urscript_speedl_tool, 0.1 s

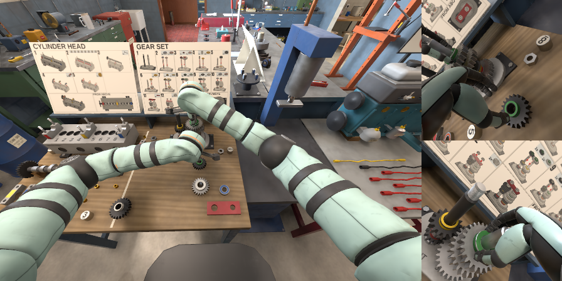R -72 407 474, 0 100 0, -2 0 100, 33, tips 14 16 105, 20 61 105, 6 62 106. L -47 477 341, 0 100 0, 2 0 -100, 40, tips 13 -13 104, 20 -65 105, 5 -66 105. Base. Head -1 41. Camera 548, 0 75 66, 100 0 0

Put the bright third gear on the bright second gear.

speedl(in_tool([0.001, 0.002, 0.004, 0.00, 0.00, 0.00]), a=5) # right
rq_move(197) # right
set_thumb([-0.009, -0.130, 0.060]) # right
set_index([0.007, 0.066, 0.021]) # right
set_middle([0.002, 0.071, 0.027]) # right
speedl(in_tool([-0.003, 0.000, 0.039, 0.00, 0.00, 0.00]), a=5) # left
rq_move(127) # left
set_thumb([0.000, 0.000, 0.000]) # left
set_index([0.000, 0.000, 0.000]) # left
set_middle([0.000, 0.000, 0.000]) # left
set_base([0.000, 0.000, 0.00])
set_head([0.00, 0.00])
